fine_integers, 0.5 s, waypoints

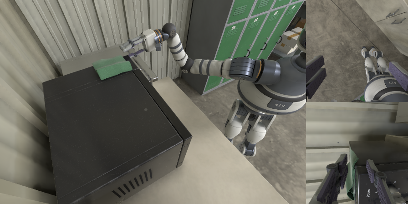R 149 -748 270, 72 -68 -16, -11 11 -99, 40. L 339 220 272, 0 0 -100, 0 -100 0, 120. Camera 702 -455 662, -60 -20 -77, -28 96 -3
14870,-74773,27022,-8165,18936,-16125,3973,33851,22046,27205,31402,-1,38,12000

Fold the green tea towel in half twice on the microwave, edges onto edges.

20533,-80007,27257,-8152,18968,-16167,2174,33818,22056,27191,31404,-1,36,12000
